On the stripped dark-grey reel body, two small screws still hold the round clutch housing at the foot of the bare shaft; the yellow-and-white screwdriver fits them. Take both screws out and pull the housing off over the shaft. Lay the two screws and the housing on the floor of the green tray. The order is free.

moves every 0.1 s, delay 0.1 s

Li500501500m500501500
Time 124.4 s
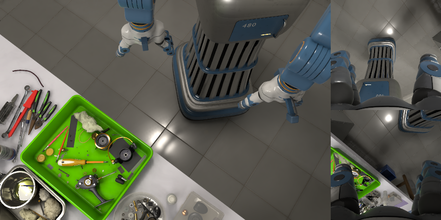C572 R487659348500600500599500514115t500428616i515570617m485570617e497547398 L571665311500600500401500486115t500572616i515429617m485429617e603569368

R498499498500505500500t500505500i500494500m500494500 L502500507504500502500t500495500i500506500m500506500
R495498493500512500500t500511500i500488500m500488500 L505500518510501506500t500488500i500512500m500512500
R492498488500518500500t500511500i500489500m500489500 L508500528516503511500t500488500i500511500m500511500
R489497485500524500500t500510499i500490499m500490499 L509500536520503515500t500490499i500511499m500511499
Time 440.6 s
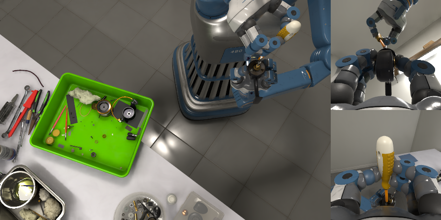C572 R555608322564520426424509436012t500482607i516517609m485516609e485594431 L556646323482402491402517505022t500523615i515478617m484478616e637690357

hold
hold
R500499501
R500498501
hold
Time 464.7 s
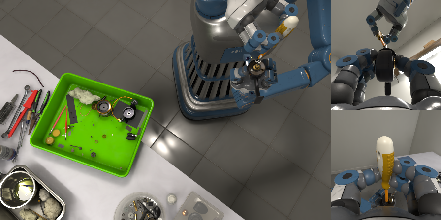C572 R555608324564517425423507436012t500482607i515517609m485516609e481597431 L556646323482402491402517503022t500523615i515478617m485477617e637693358

hold
R500499501
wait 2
R501499501
Ri499490494m499492495
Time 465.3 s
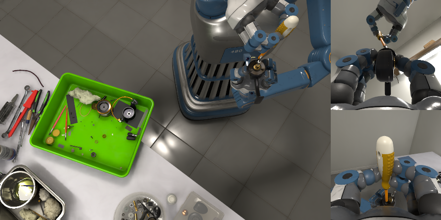C572 R555608324564517425423507436012t500482607i515517609m485516609e482597431 L556646323482402491402517503022t500523615i515478617m485478617e637693358

hold
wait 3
R499500500
hold
R500500501
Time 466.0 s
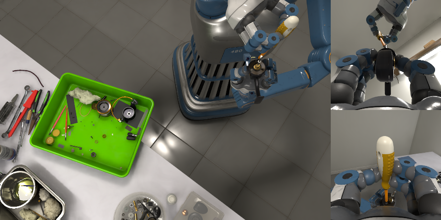C572 R555608324564517425423507436012t500482607i515517609m485516609e482597431 L556646323482402491402517503023t500523615i515478617m485478617e637693358

hold
hold
hold
R498500500501500498500
R496500500501501496500
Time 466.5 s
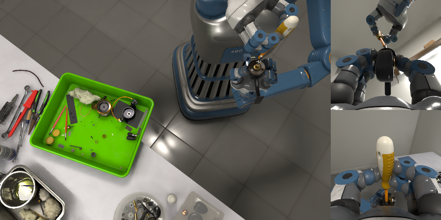C572 R555608324564517425423507436012t500482607i515517609m485516609e481597431 L556646323482402491402517503023t500523615i515478617m485477617e637693358

R493500499501501493500
R490501498502501490500
R489502498503500489500
R489502499503500489500
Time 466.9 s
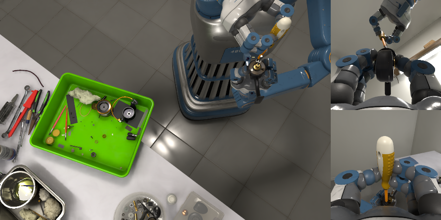C572 R552609323564512424424516438012t500482607i515517609m485516609e476602430 L556646323482402491402517503022t500523615i515478617m485477617e637693358

R492501499502501491500
R494501499501501494500 L500499501500501500500
R497501500500499497500 L500499500501507501500
R499500501500497499500 L499499500503514502500e499494497
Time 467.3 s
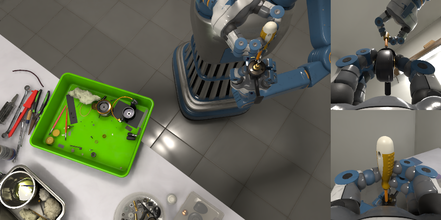C572 R548609322565505424426528439012t500482607i515517609m485516609e469609427 L556646323482402491402517504022t500523615i515478617m485477617e637693358

R500500501499496500500 L497499501505525503500
R500500501499495500500 L497499502507536503500
R500499500499493499500 L497499502509545504500
R500500500498492499500 L497499503511551505500
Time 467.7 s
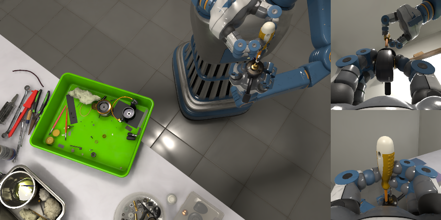C572 R548610322569504428430529434012t500482607i515517609m485516609e467611426 L555646323483402490409512540022t500523615i515478617m485477617e636690356

R500500501498492499500 L497499504511553506500
R500499501498492499500 L497498504511553506500
R500499501498492500500 L498498505511554506500
R500500500499492500500 L499499505510554505500
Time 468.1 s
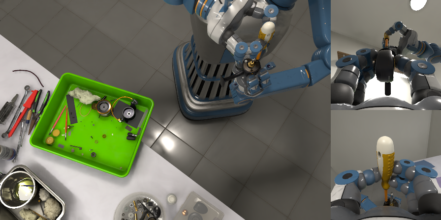C572 R548609322578500437439528425012t500482607i515517609m485516609e464615421 L554646325482402488465495594022t500523615i515478617m485477617e636687355

R500500500499492499500 L501498505510553505500
R500500501498492499500 L502498504511553506500
R500500501498492499500 L502498504511554506500
R500499500498492499500 L502497504511554505500
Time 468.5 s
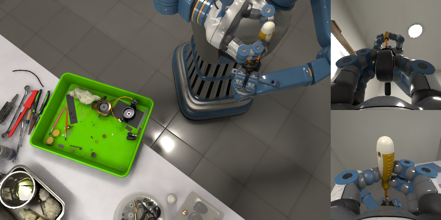C572 R548610322585498447449527418012t500482607i515517609m485516609e463618417 L554646327480403487545479587022t500523615i515478617m485477617e638684354

R500499500499492500500 L504498503511553505500
R500500501499492500500 L505498502511553506500
R500500501498492499500 L504498501511553506500
R500500500498492499500 L503498500511553505500
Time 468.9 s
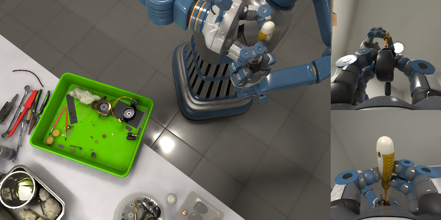C572 R548609322591496458460525412012t500482607i515517609m485516609e462620413 L556646328478403488595476522022t500523615i515478617m485477617e640680354

R500500500499492499500 L504498499511554505500
R501499501499492499500 L505498498511554506500
R501499501498492499500 L503498497511553506500
R500500500498492500500 L502499497510553506500
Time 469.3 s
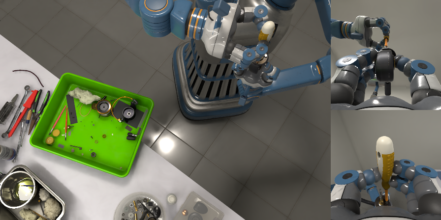C572 R548609322595494470472523407012t500482607i515517609m485516609e462622407 L558645327478403490581487442022t500523615i515478617m485477617e641676353

R500500500499492500500 L502499497510554506500
R500499501499492499500 L502499496511554505500
R500499501498492499500 L501499496511553505500
R500500501498492499500 L499499496511553505500
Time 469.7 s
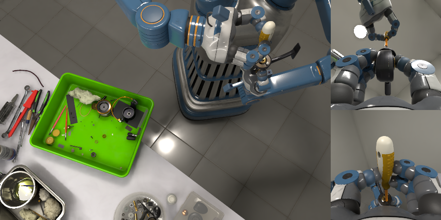C572 R548609322598492482484521404012t500482607i515517609m485516609e462624401 L559645326479403492513505401022t500523615i515478617m485477617e640674353

R500500501499492499500 L498500496510550505500
R500500500499493499500 L498500497509545505500
R500500500499494499500 L498499498508537504500
R500500501499496500500 L498499499506527502500
